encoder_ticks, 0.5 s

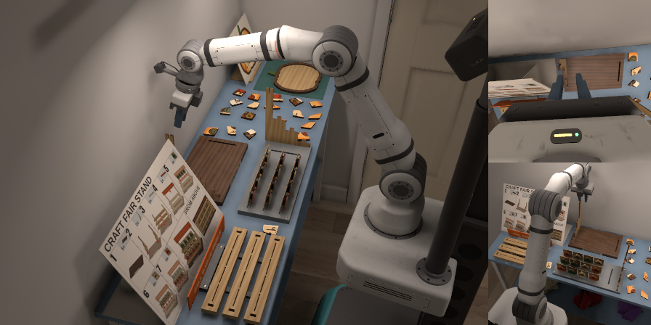R joints -6 27 80 1 58 -2, 693 64 1057, 25 3 -97, 13 -99 0, 25. Torso joints 440. Camera 1 1181 2010, 31 -69 -65, -92 -40 -1
1985,2357,2961,2054,2710,2022,25,440

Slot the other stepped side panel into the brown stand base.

2112,2263,3094,2092,2677,1878,25,440
